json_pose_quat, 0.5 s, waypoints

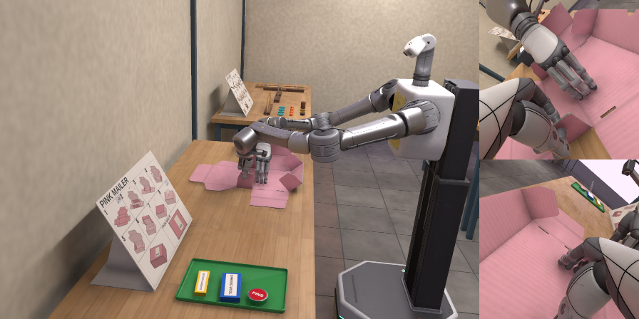R 660 6 16, 1 1 -100, 0 100 1, 104, tips 9 -10 133, 25 112 135, 8 112 134, -12 114 131. L 735 130 53, 11 0 -99, 0 100 0, 0, tips 18 -42 123, 20 -58 124, 7 -47 80, -11 -43 71. Base. Camera 523 1815 784, 13 -92 -36, -99 -15 3
{"right": {"position": [0.660, 0.006, 0.016], "rotation": [0.003, -0.001, 1.000, 0.003], "gripper": 0.104, "thumb": [0.009, -0.010, 0.133], "index": [0.025, 0.112, 0.135], "middle": [0.008, 0.112, 0.134], "ring": [-0.012, 0.114, 0.131]}, "left": {"position": [0.735, 0.130, 0.053], "rotation": [0.057, -0.001, 0.998, 0.001], "gripper": 0.000, "thumb": [0.018, -0.042, 0.123], "index": [0.020, -0.058, 0.124], "middle": [0.007, -0.047, 0.080], "ring": [-0.011, -0.043, 0.071]}, "base": [0.000, 0.000, 0.000]}

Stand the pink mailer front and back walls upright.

{"right": {"position": [0.660, 0.006, 0.008], "rotation": [-0.002, 0.000, 1.000, -0.011], "thumb": [0.009, -0.009, 0.133], "middle": [0.005, 0.114, 0.136]}, "left": {"position": [0.699, 0.131, 0.061], "rotation": [0.146, -0.002, 0.989, 0.010], "thumb": [0.021, -0.060, 0.114], "index": [0.022, -0.043, 0.114], "middle": [0.007, -0.048, 0.073], "ring": [-0.011, -0.043, 0.066]}}
